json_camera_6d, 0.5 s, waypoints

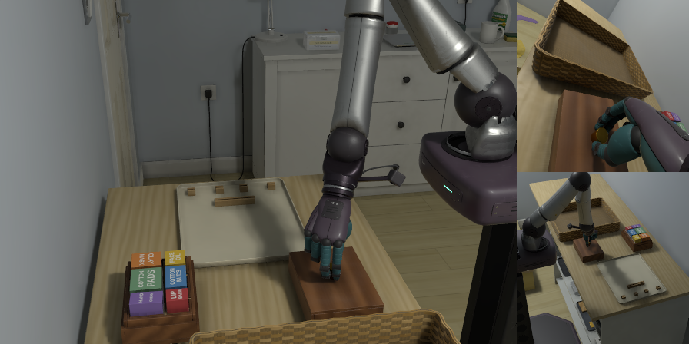R 142 183 1114, -1 90 44, -35 41 -84, 15, tips 15 30 125, 24 60 126, 6 60 125, -10 40 65, -21 39 59. Base. Camera 725, 0 -90 -45
{"arm": {"position": [0.142, 0.183, 1.114], "rotation": [0.935, 0.161, -0.316, -0.354, 0.412, -0.839], "gripper": 0.015, "thumb": [0.015, 0.030, 0.125], "index": [0.024, 0.060, 0.126], "middle": [0.006, 0.060, 0.125], "ring": [-0.010, 0.040, 0.065], "little": [-0.021, 0.039, 0.059]}, "base": [0.000, 0.000, 0.000]}

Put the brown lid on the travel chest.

{"arm": {"position": [0.140, 0.163, 1.103], "rotation": [0.937, 0.159, -0.312, -0.350, 0.413, -0.841], "gripper": 0.000, "thumb": [0.017, 0.049, 0.118], "index": [0.022, 0.051, 0.122], "middle": [0.005, 0.051, 0.121], "ring": [-0.010, 0.040, 0.059], "little": [-0.020, 0.040, 0.055]}, "base": [0.000, 0.000, 0.000]}
